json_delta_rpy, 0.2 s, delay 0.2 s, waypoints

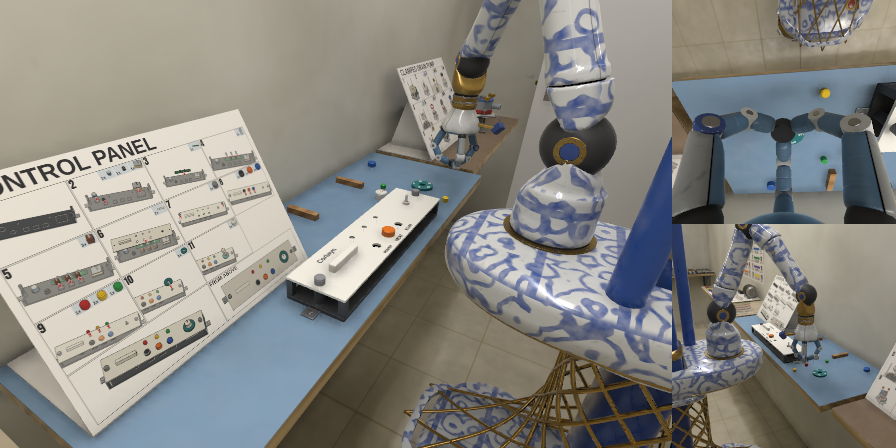R 311 -229 75, 1 -1 -100, 57 82 0, 21, tips 0 -19 132, 15 8 132, -16 9 131. Base. Camera 72 783 433, 44 -76 -48, -86 -51 3

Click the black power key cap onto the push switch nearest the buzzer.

{"arm": {"position": {"x": 1.9, "y": 61.9, "z": 2.4}, "rotation": {"roll": 0.6, "pitch": 0.5, "yaw": -4.1}, "grip": 0.04, "thumb": {"thumb_x": 0.0, "thumb_y": 6.0, "thumb_z": -4.2}, "index": {"index_x": -8.9, "index_y": -5.0, "index_z": -5.8}, "middle": {"middle_x": 10.1, "middle_y": -5.4, "middle_z": -6.0}}, "base": {"forward": -0.1, "left": -0.3, "turn_left": 0.0}}
